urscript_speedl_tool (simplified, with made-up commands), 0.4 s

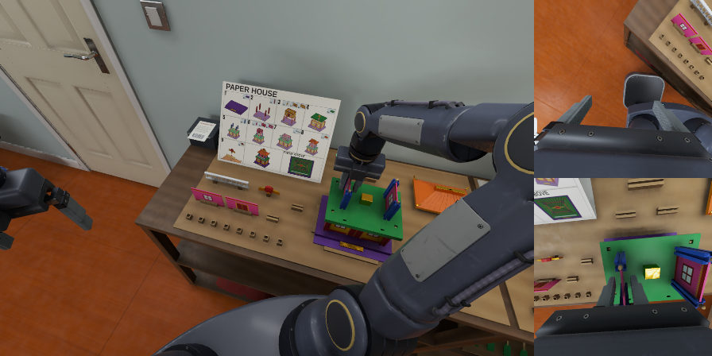R 228 533 404, 0 100 0, 96 0 -29, 26. L -367 365 182, 0 100 0, 96 0 29, 110. Base. Camera 727, 0 78 63, 100 0 0

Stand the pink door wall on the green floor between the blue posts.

right: speedl(in_tool([0.000, -0.008, -0.133, 0.00, 0.00, -0.04]), a=5)
right: rq_move(195)
left: speedl(in_tool([0.000, 0.000, 0.000, 0.00, 0.00, 0.00]), a=5)
left: rq_move(0)
set_base([0.000, 0.000, 0.000])
